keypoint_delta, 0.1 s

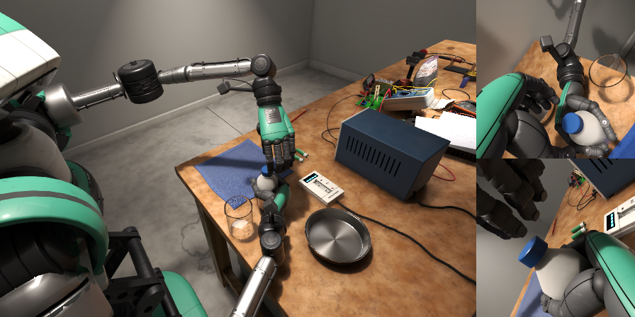R 21 520 523, -51 7 86, 86 0 51, 12, tips 15 24 122, 23 55 123, 5 46 121, -11 52 120, -27 67 109. L 42 428 495, 0 100 0, -15 0 99, 60, tips 15 -9 124, 21 -84 126, 4 -84 125, -12 -85 122, -27 -87 109. Camera 594, -6 64 76, 100 9 0

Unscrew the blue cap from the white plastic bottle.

R500502500511499507490499494t499533490i498484494m500497498r500495498l498496500 L500506499501501494499501507t500495500i500504500m500505500r500505500l500506500
